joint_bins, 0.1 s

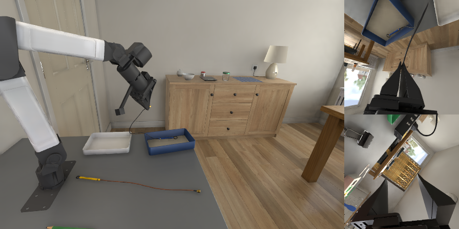R joints -60 -28 155 21 7 -18, 281 -348 925, 89 43 -11, -28 73 62, 75. L joints -32 -9 109 39 97 10, 354 501 969, 48 45 -75, -70 71 -2, 4. Camera 360 -141 1221, 14 90 -40, 99 -14 4

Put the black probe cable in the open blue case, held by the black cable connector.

128 128 128 128 128 128 255 141 143 118 130 141 148 1
